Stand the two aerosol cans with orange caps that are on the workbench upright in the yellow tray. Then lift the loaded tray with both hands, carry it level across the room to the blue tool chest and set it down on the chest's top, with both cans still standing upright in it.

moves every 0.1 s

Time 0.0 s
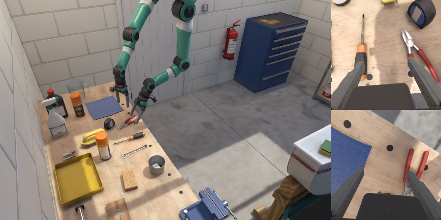C538 R423740567500600497579498439080e441631602 L444739527458588477453500588080e520660567

hold
R498500499499503500500 L498499497
R494501498498508501500 L496497493500499501500
R489502498497514501500 L493494488499498502500
R486503497496519502500 L491492485499497502500
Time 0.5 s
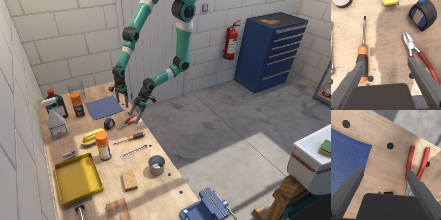C538 R421740566499600496574498433080e441631603 L443738525457587477452499588080e519660567

R484503498496522502500 L490490482498496502500
R482503498495523502500 L489489480498496502500
R482502498495523501500 L490489479498496502500
R482502499494524501500e501515516 L490489479499496503500
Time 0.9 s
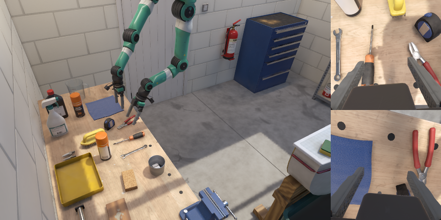C538 R416741566496600491555495417080e441635607 L440734519456586473448500586080e516660565

R483501499494524501500e502516517 L491489478499496503500
R483501501494524501500e503515516 L492489479498496503500
R484501502494523501500e502513515 L492489479498496502500
R483500502494524501500e502512514 L492488478498496502500
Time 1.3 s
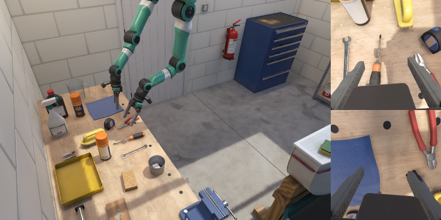C538 R411741566492599487533490406080e441640612 L437731513455584471445499583080e513660563

R484500503494524500500e502512514 L493488479498496502500
R485499504494524500500e502511514 L493488478498496502500
R485499505493523500500e503511515 L494488479498496502500
R486499505493523500500e504511515 L494488478498496502500
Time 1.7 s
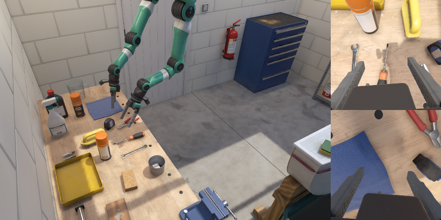C538 R405741567488598483507483402080e442643616 L435727506454583467441500581080e510660560

R485498505493523500500 L495488478498496502500
R486498506493523499500 L495488478498496502500
R487497507493523499500 L495487478498496502500
R487497508492523499500 L496487478498496502500
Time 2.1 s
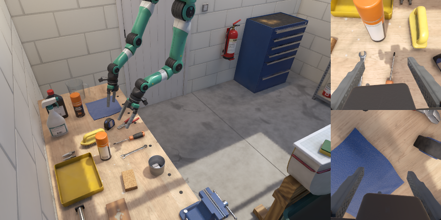C538 R401740569483596478481475405080e443647621 L433723499454581463438500578080e507659558

R488497509492523499500 L497487478498496502500
R488496509492523499500 L497487478498496502500
R488496510492523498500 L497487479498496502500
R489495511492523498500 L498487478498497502500
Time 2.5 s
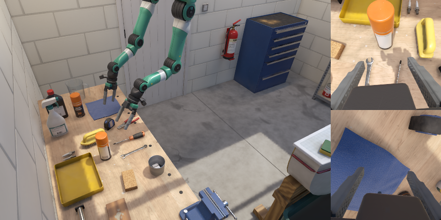C538 R397739572479594475456468416080e445650627 L432719491454579460434500575080e505658555

R490495511492523498500 L498486478498497502500
R490494512492523498500 L499487478498497502500
R491494512492523498500 L499486478498496502500
R491494513491523498500 L499487479498496502500
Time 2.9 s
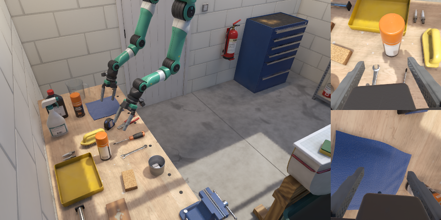C538 R393737575474593472435462434080e448653632 L431715484453577456432500573080e503657552

R492494513491523498500 L500486479498496502500
R493493514491522498500 L501486479498496502500
R493492514491522498500 L501486479498496502500
R494492515490522497500 L502486478498496501500
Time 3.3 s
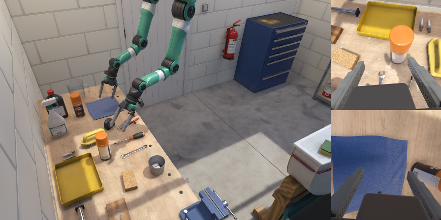C538 R390735580468590470418458461080e451656637 L431709476454575452428500569080e501656549

R494492515490522497500 L502486478498496501500
R495491515490522497500 L502486479498497501500
R496491516490522497500 L502486479498497502500
R497491516490522497500 L503485479498497502500
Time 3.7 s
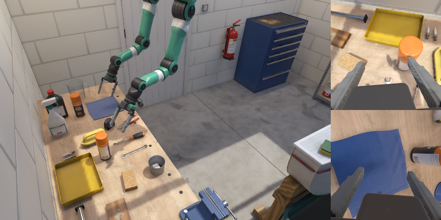C538 R389732585464588469411458484080e455658642 L431705470454573449426500567080e500655546

R497490516489522497500 L503486480498496502500
R497489516489522497500 L504485480498496501500
R498489517489521497500 L504485479498496501500
R499489518489521497500 L504485479498497501500
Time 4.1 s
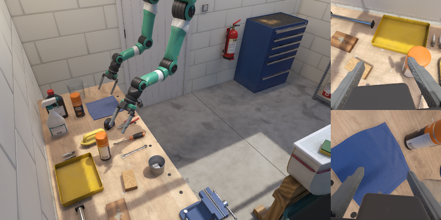C538 R388728591458585468409462516080e460659646 L433700462455571446423500563080e499654543

R500488518489521497500 L504485479498497502500
R500488518489522497500 L505485480498496502500
R501487518488521497500 L506485481498496502500
R501487518488521497500 L506485481498496501500
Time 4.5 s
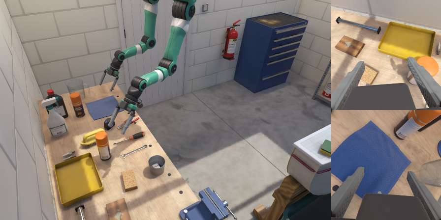C538 R388724597453582468415469542080e465660651 L434695455456569442420500560080e498652540

R502486518488521497500 L507485481498497501500
R503486518488521496500 L507485480498497501500
R504486518487521497500 L507485480497497501500
R504485519487520497500 L507485481498496501500
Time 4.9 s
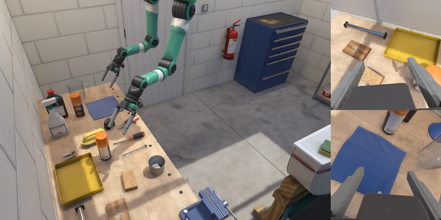C538 R389719603449580468427480565080e471660655 L436690449457567439418500558080e497651536

R504488515490516498500 L506488485498497501500
R502492509494510498500 L503492491
hold
hold
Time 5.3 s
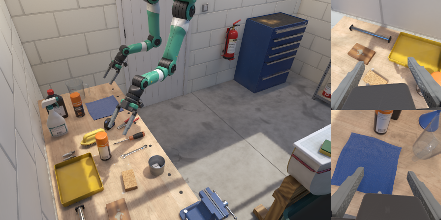C538 R390716607446578468437487576080e475660657 L438687445458566437417500555080e497650534

hold
R500500501499501500500 L501499499
R502495506496506499500 L503495494499499501500
R504490511492512498500 L506491489499498501500
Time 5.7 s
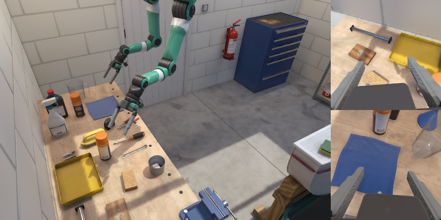C538 R390715608445577468440490579080e476660657 L438686444458565436416500555080e497650534

R505487514490515498500 L507489486498497501500
R505489513491514498500 L506489487
R503492509494510499500 L504493491499498501500
hold
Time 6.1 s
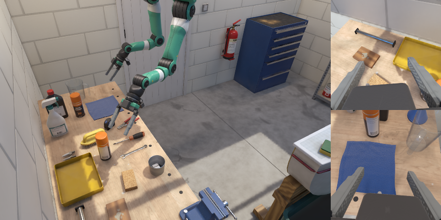C538 R392712612442576469452499588080e480660660 L440683440459564435415500553080e497649532

hold
hold
hold
B499502497
B494506488
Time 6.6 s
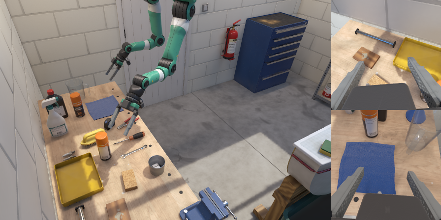C538 R392712612442575470453499588080e481659660 L439683440459563435415500553080e497649532

B488513476
B481521462
B475528450
B470533440
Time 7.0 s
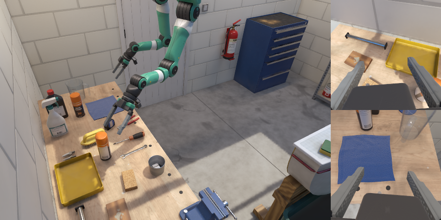C538 R404712620439575477464499593080e495659657 L432683443452563440422500562080e499649528

B467538432
B465542425
B463545421
R500500500500500500500 B462546419
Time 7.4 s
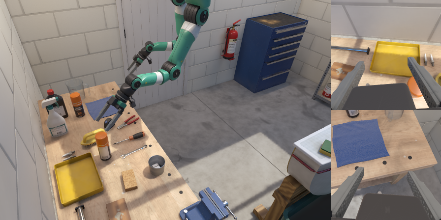C538 R430712630435575490484499599080e525659647 L418683452440563451437500578080e502649521

B463545420
B464543424
B466540429
B470536436
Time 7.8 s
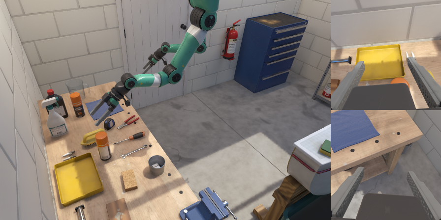C538 R456712634435576504506500600080e554659630 L407683462431564465455500589080e503649512

B474530445
R499500500 B479523457
R500500500500500500500 B485516470
B492509483
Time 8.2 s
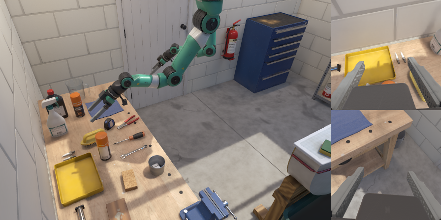C538 R470712634435575512517500599080e569659617 L401683469427564474466500594080e503649506

hold
hold
hold
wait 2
R500501500 L500501500
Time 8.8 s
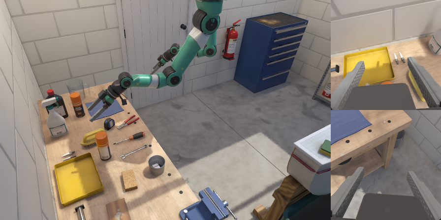C538 R470712634435575512518500598080e570659616 L401683469427563474466500594080e503649506

R500506500e500506500 L500506500e500506500
R500514500e500515500 L500514500e500515500
R500524500e500523500 L500524500e500523500
R500531500e500527500 L500531500e500527500
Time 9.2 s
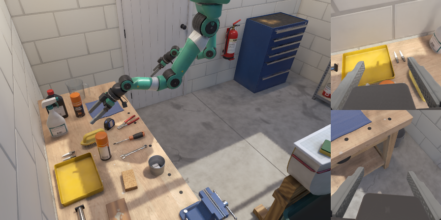C538 R470717634436576512518500598080e570663616 L401688469427563474466500594080e503652506

R500532500e500527500 L500532500e500528500
R500531500e500527500 L500531500e500528500
R500528500e500527500 L500528500e500527500
R500528500e500527500 L500528500e500527500
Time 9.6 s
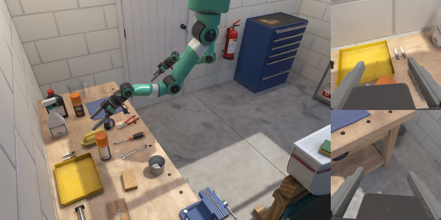C538 R470727634435575512518500598080e570672616 L401698469427563474466500594080e503661506

R500527500e500527500 L500527500e500527500
R500526500e500527500 L500526500e500527500
R500526500e500527500 L500526500e500527500
R500524500e501527500 L500524500e500527500
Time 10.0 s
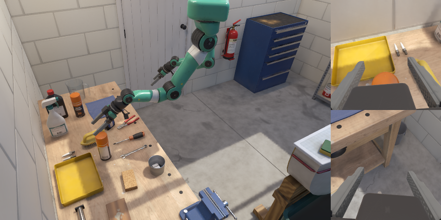C538 R470736634435575512518500598080e570681616 L401707469427563474466500594080e503670506

R500518500e501525500 L500518500e500525500
R500510500 L500510500
hold
hold
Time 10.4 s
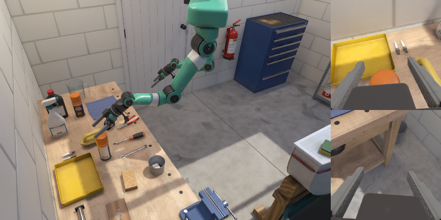C538 R470739634435575512518500598080e570688616 L401711469427563474466500594080e503677506

hold
L502509498501500498500
L503518496502499495500
L505530496503499491500
L507538498504499487500
